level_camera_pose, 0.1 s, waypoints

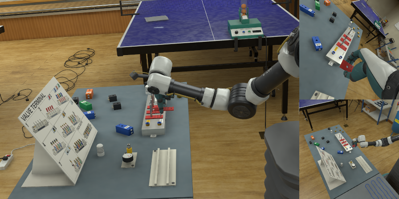R -10 658 1584, -1 100 -1, 7 1 100, 27, tips 15 27 124, 24 68 125, 6 68 125, -10 42 56, -22 41 51. Base. Camera 795, -3 36 93, 100 9 0
R498664646499600499507501600027t500500500i500500500m500500500r500500500l500500500 B500500500

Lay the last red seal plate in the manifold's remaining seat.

R498664659499600500507500600012t501516496i499491498m499492497r500499501l501499501 B500499500
